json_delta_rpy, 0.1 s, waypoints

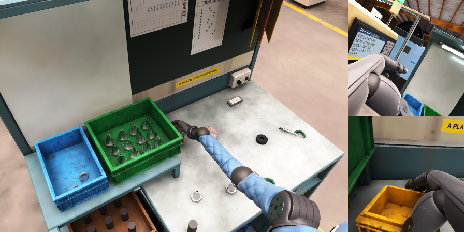R 470 -782 38, 58 6 -82, 32 -93 16, 96, tips 17 -14 121, 29 107 123, 6 100 126, -19 112 118. L 421 93 568, 10 -96 -28, -97 -2 -26, 96, tips 17 13 122, 29 -106 124, 6 -107 125, -18 -107 121. Camera 296 141 1151, 13 -68 -72, -98 -22 4

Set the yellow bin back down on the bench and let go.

{"right": {"position": {"x": -1.3, "y": 1.0, "z": -2.7}, "rotation": {"roll": 0.8, "pitch": 0.1, "yaw": 0.5}, "thumb": {"thumb_x": 0.0, "thumb_y": -3.5, "thumb_z": -1.1}, "index": {"index_x": 0.6, "index_y": 5.1, "index_z": -2.2}, "middle": {"middle_x": 0.0, "middle_y": 6.9, "middle_z": -1.0}, "ring": {"ring_x": -0.5, "ring_y": 5.4, "ring_z": -3.6}}, "left": {"position": {"x": 0.3, "y": -0.1, "z": 0.7}}}
